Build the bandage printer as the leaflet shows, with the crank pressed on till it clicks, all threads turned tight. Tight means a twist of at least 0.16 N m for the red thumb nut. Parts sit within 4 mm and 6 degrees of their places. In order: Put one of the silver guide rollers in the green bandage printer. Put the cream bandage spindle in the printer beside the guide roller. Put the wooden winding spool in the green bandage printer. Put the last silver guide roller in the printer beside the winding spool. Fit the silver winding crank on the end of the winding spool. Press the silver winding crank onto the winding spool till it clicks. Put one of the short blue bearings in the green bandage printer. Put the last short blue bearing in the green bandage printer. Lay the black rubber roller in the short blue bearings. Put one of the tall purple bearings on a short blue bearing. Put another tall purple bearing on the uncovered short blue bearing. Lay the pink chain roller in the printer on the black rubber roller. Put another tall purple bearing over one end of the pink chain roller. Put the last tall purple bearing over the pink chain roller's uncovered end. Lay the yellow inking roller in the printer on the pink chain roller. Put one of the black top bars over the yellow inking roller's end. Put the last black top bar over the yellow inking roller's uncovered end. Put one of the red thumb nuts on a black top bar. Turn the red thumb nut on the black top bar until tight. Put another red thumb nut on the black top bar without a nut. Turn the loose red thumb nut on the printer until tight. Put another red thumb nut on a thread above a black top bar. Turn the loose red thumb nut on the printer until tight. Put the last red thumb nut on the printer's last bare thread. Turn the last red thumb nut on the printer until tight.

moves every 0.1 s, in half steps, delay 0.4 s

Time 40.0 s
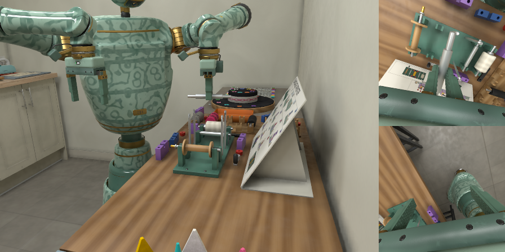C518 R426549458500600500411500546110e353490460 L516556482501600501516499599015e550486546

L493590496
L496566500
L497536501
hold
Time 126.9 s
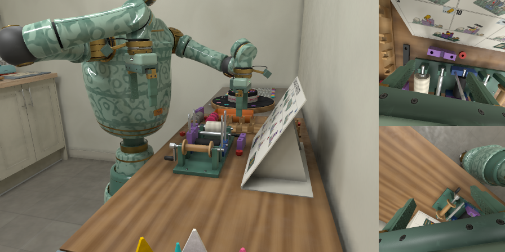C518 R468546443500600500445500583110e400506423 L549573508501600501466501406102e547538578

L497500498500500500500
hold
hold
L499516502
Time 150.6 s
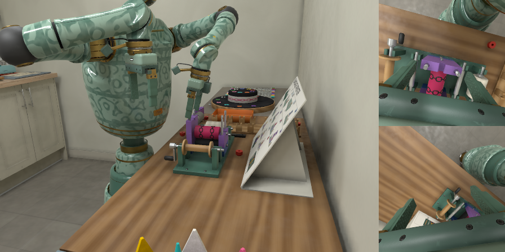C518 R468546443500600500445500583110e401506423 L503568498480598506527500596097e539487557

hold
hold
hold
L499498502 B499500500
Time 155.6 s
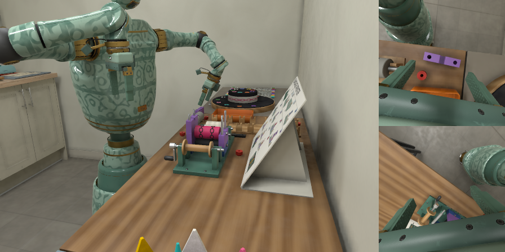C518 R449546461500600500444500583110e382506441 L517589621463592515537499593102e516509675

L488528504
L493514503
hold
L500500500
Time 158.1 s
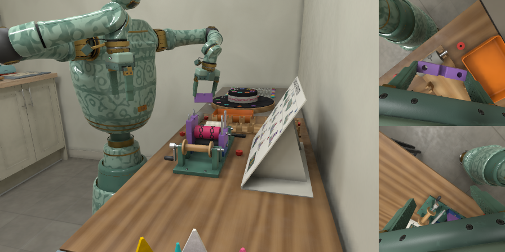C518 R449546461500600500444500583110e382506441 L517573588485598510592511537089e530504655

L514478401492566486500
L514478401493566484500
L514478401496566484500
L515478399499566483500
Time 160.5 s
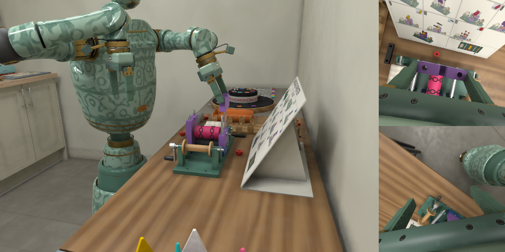C518 R449546461500600500444500583110e382506441 L531556491541591489473500404089e517509568

L499520502
L500528500
L500542500
L499554502
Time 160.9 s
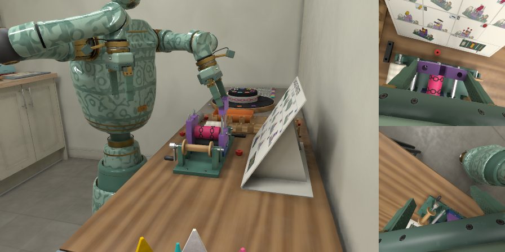C518 R449546461500600500444500583110e382506441 L530560491539592490473501404089e517511568

L499554502
L499546502
L499534502
L500522500
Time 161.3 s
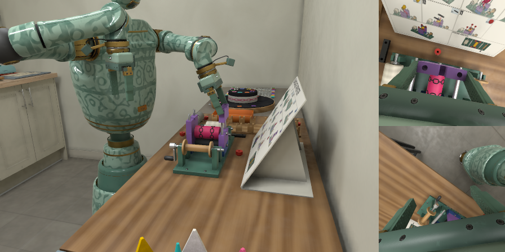C518 R449546461500600500444500583110e382506441 L530567491539592490473501404089e517515568

hold
hold
L499500502
hold
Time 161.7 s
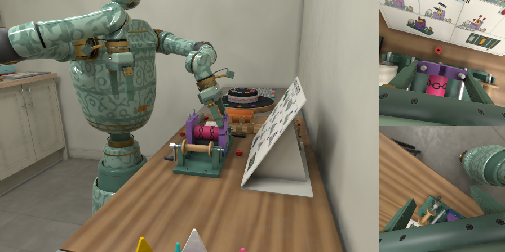C518 R449546461500600500444500583110e382506441 L530576491539592490473501404089e516521568

L499500502500502500510
L499500502500502500508
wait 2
L500494500
L500474500
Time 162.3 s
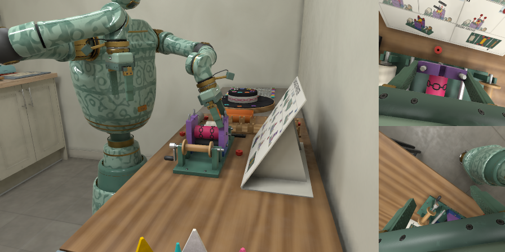C518 R449546461500600500444500583110e382506441 L530577491539591489472500404097e516522569

L500450500
L499428502
L499416502
L500422500
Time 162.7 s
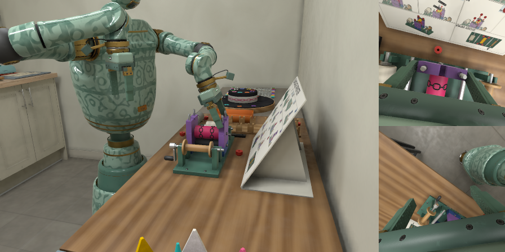C518 R449546461500600500444500583110e382506441 L530577491539591489472501404097e516522569

L500438500
L499464502
hold
hold
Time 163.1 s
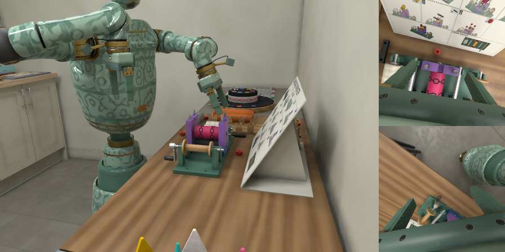C518 R449546461500600500444500583110e382506441 L530563491539591489472500404097e517514569

hold
B501502495
B505508482
B510517464
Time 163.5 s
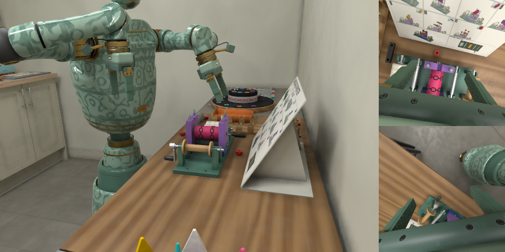C518 R449546461500600500444500583110e382506441 L530555491539592489472500404097e517509569

B515524449
B518527441
B518528440
B516525446
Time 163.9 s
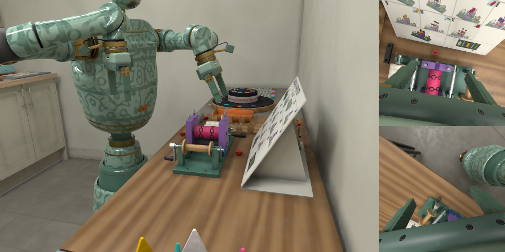C518 R447546461500600500447500585110e380506442 L529555488539591488469501405097e519509567

B512519458
B506510476
hold
L497498501501500498500
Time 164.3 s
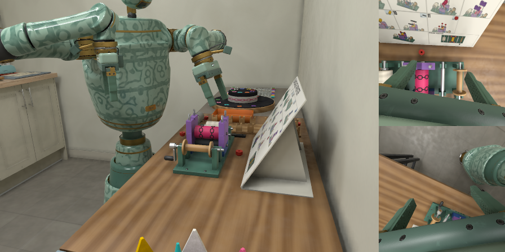C518 R441546463500600500461500592110e370506455 L526555477536592482455501411097e527509556

hold
hold
L509504520498490503460
L517508541495480509460
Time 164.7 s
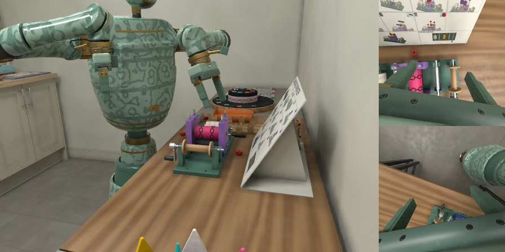C518 R436546464500600500468500595110e366506462 L522555471535591479448501415097e530509549

L530514565492466514473
L539518585491456518500
L544522597492450521500
L546522601492446521500
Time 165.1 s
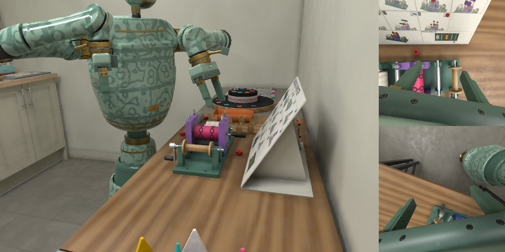C518 R436546463500600500468500595110e366506462 L524556474535592480452500412062e531509550

L552522600493446519500
L557522595495446520500
L561522591496448518500
L568522588497448517500
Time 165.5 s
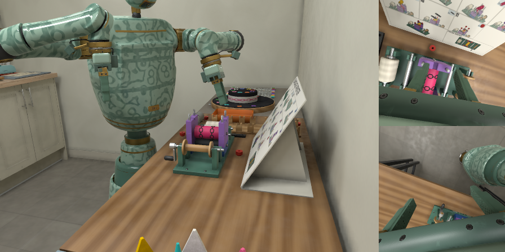C518 R436546464500600500468500595110e366506462 L532560491529594484483488402050e546510563

L574520583498450515500
L577518577498452515500
L581516571499454513500
L586518567500454512500
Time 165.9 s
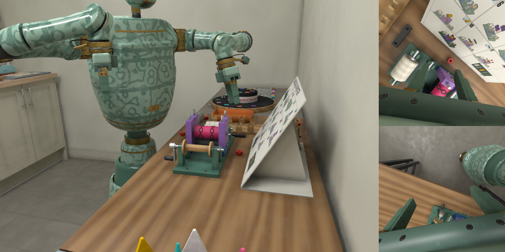C518 R436546464500600500468500595110e366506462 L544565511521597488523483404050e559511582

L591516562500456512500
L593516559501458510500
L591516558501460510500
L592516556502460508500
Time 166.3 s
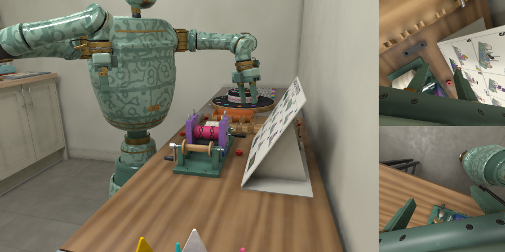C518 R436546464500600500468500595110e366506462 L561569527514599492557486419050e565512601

L593514555502458508500
L591516554502460508500
L584530551503464507500
L570544543504468505500
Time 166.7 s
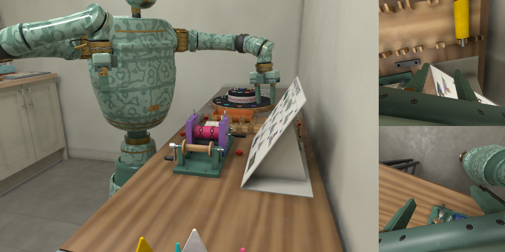C518 R436546464500600500468500595110e366506462 L581572540508600496580492441050e566514613

L544552527503480502500
L520550513502492501500
L505530503501498498500
hold
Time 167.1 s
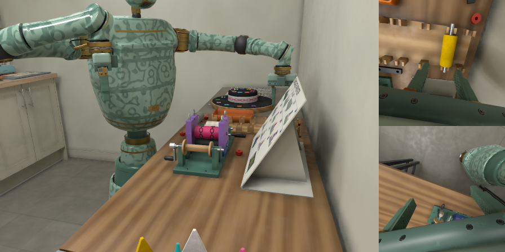C518 R436546464500600500468500595110e366506462 L598576550502600499593497464050e566516616

hold
hold
L500500500
hold
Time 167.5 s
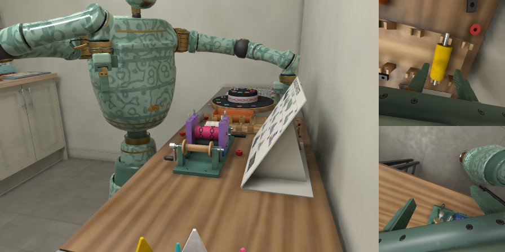C518 R436546464500600500468500595110e366506462 L604586554501600501596499473050e566520614

L498510499499500502500
L495530497
L495548497499500502500
L497556498
L498554499
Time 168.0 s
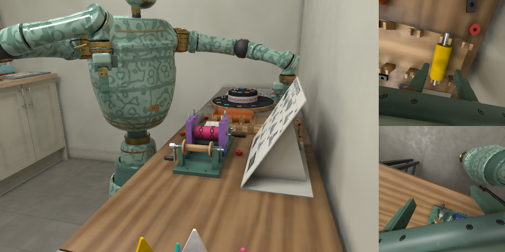C518 R436546464500600500468500595110e366506462 L604586554501600501596499473050e566520614

L498546499
L500530500
L500512500
hold
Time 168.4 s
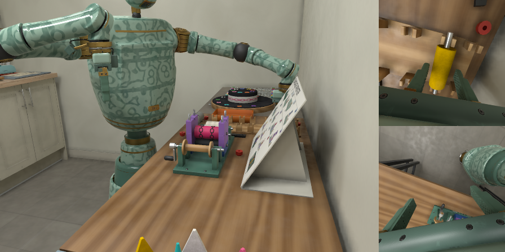C518 R436546464500600500468500595110e366506462 L603597553500600500596500473050e565524613

hold
L499498502500500500480
hold
hold
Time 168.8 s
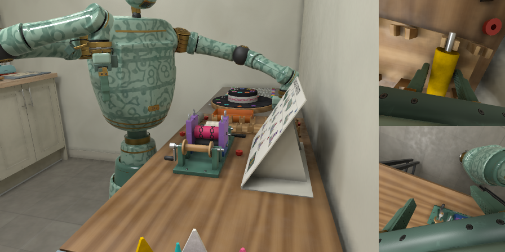C518 R436546464500600500468500595110e366506462 L603602553500600500596500473050e564528611

hold
hold
hold
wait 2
L499488502500500500492
